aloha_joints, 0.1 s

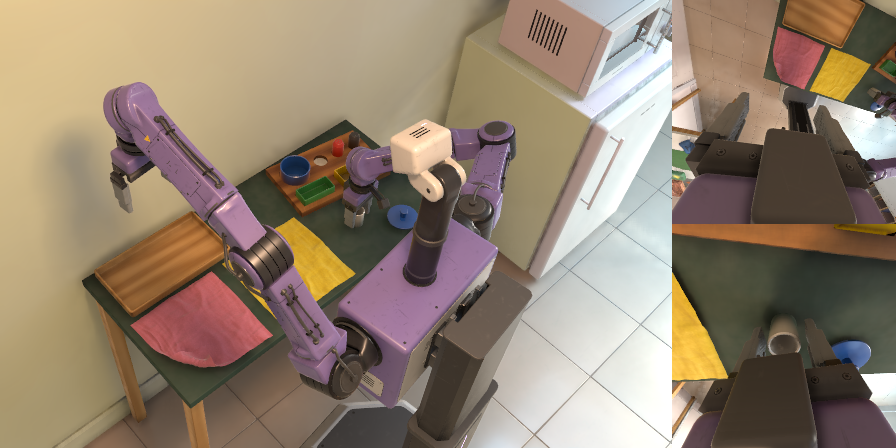R joints 82 77 80 122 -74 -91 73, 409 -307 31, 0 0 -100, 0 -100 0, 58. L joints 153 6 7 39 55 -153 64, 518 276 543, 0 0 -100, 0 -100 0, 94. Torso joints 706. Base. Camera -324 854 1672, 36 -52 -78, -77 -63 7
[2.675, 0.101, 0.126, 0.681, 0.956, -2.663, 1.117, 1.00, 1.439, 1.336, 1.399, 2.122, -1.289, -1.591, 1.282, 0.61, 0.706, 0.000, 0.000, 0.000]

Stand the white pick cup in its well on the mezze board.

[2.675, 0.101, 0.126, 0.682, 0.956, -2.663, 1.117, 1.00, 1.440, 1.336, 1.399, 2.122, -1.287, -1.592, 1.282, 0.30, 0.706, 0.000, 0.000, 0.000]
